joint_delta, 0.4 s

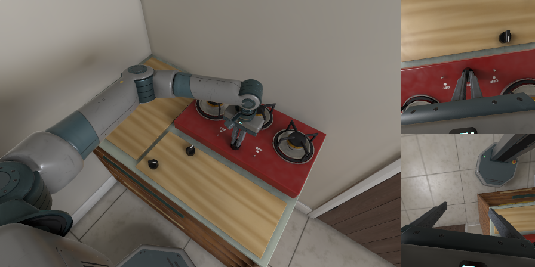R joints 90 75 -66 141 -71 105 -111, 361 -357 297, -1 0 -100, 0 100 0, 128. L joints 74 33 -77 90 77 -94 70, 652 193 100, -2 0 -100, -26 96 0, 11. Torso joints 712. Base. Camera 256 -64 827, 36 43 -83, 77 -64 0

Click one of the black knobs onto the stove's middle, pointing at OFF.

R499500500501499499500500 L500500500502498500502510 B500500500
